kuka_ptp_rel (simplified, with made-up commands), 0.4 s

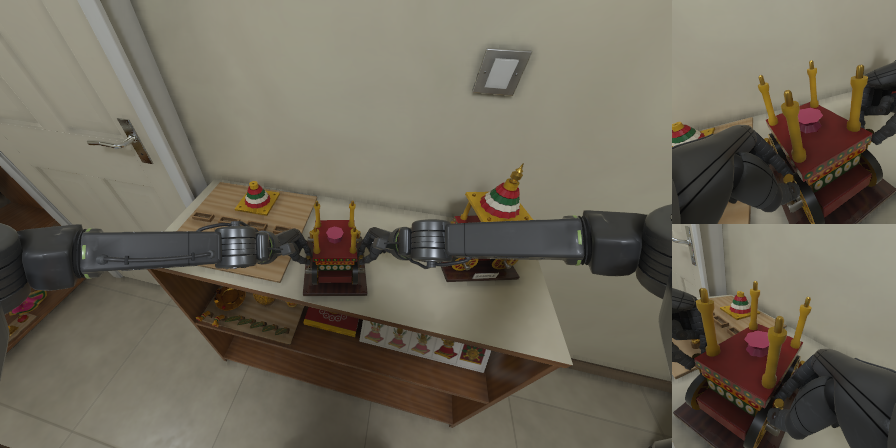R joints 89 42 -115 107 -139 30 -81, 530 -60 99, -7 47 -88, 99 11 -2, 2, tips 13 28 104, 14 48 105, 6 38 53, -9 36 47, -18 35 42. L joints 84 45 -110 109 36 -32 100, 527 67 100, -3 -49 -87, -99 10 -2, 1, tips 13 -30 104, 13 -49 106, 6 -38 53, -8 -36 47, -18 -35 43. Torso joints 755. Base. Head 0 45. Camera 136 0 607, 70 0 -71, 0 -100 0

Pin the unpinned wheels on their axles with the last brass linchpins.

R: PTP_REL {A1 -0.12, A2 -0.23, A3 -0.45, A4 -0.44, A5 0.13, A6 -0.36, A7 -0.70}
R: GRIP(0.2)
R: SET_thumb({thumb_x 1.4, thumb_y 0.8, thumb_z 0.0})
L: PTP_REL {A1 -0.75, A2 -0.32, A3 0.31, A4 -0.22, A5 -1.25, A6 -0.54, A7 0.35}
L: GRIP(0.0)
